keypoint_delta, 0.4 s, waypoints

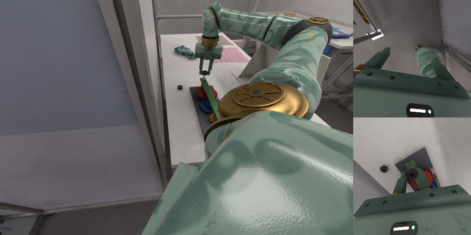R 136 317 583, 1 100 0, 99 -1 -16, 28. L -452 282 -279, 0 100 1, 47 0 88, 110. Base. Head -62 48. Camera 1280, 0 74 67, 100 0 0

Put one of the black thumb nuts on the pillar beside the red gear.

R500505500514499499488500503 L500500500 B500500500
